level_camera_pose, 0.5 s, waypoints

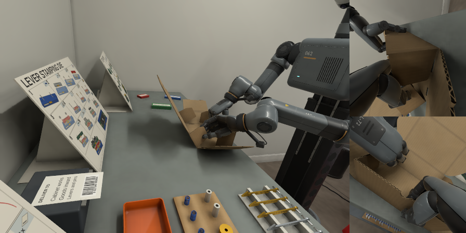R 240 344 753, 11 99 -7, -98 9 -20, 0, tips 16 33 123, 23 46 123, 6 47 121, -12 46 120. L 158 324 620, -81 58 -10, 12 0 -99, 0, tips 11 -40 122, 24 -54 124, 6 -53 125, -13 -54 122. Base. Camera 369, 4 38 92, 99 -11 0
R560586438511599493402509480000t500500500i500500500m500500500r500500500 L540581405419558490512500401000t500500500i500500500m500500500r500500500 B500500500

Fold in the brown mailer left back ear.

R560590439512599493402511481000t505532486i499487493m500495498r500497499 L539582405420559490512500401000t509472487i499518491m500510495r500507497
